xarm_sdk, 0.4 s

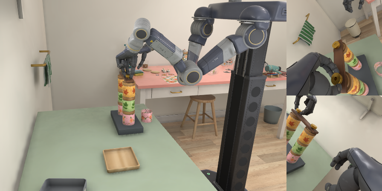R 465 -269 1045, 39 18 -90, 83 36 43, 40, tips 15 19 124, 24 74 125, 6 74 125, -10 40 66, -22 39 59. L 582 56 1073, 0 1 -100, -33 94 1, 21, tips 15 -28 124, 24 -66 125, 6 -64 125, -10 -41 58, -22 -40 52. Base. Camera 837 1118 1344, -28 -91 -32, -96 28 3
right.set_servo_cartesian([465.0, -268.9, 1045.3, 154.4, -0.1, 113.8])
right.set_gripper_position(355)
right.move_thumb(15.0, 19.1, 124.4)
right.move_index(23.9, 74.1, 125.0)
right.move_middle(6.4, 74.3, 125.1)
right.move_ring(-10.0, 40.4, 66.0)
right.move_little(-21.6, 39.2, 59.4)
left.set_servo_cartesian([581.9, 56.3, 1073.0, 179.5, 0.2, -160.6])
left.set_gripper_position(190)
left.move_thumb(14.6, -28.5, 123.8)
left.move_index(24.0, -65.5, 125.4)
left.move_middle(6.4, -64.3, 124.6)
left.move_ring(-9.9, -41.1, 57.5)
left.move_little(-21.6, -40.5, 52.3)
base.move(0.0, 0.0, 0.0)

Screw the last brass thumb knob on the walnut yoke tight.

right.set_servo_cartesian([464.7, -268.9, 1045.4, 154.4, -0.1, 113.8])
right.set_gripper_position(358)
right.move_thumb(14.7, 19.0, 124.5)
right.move_middle(6.3, 74.0, 125.0)
right.move_ring(-10.0, 40.4, 66.1)
right.move_little(-21.4, 39.0, 59.5)
left.set_servo_cartesian([580.5, 57.4, 1073.7, 180.1, -0.3, -193.0])
left.set_gripper_position(70)
left.move_thumb(14.3, -28.6, 123.9)
left.move_index(24.0, -64.7, 125.3)
left.move_middle(6.4, -64.2, 124.6)
left.move_ring(-9.9, -41.7, 57.3)
left.move_little(-21.3, -40.5, 52.1)
base.move(-0.1, 0.0, 0.0)
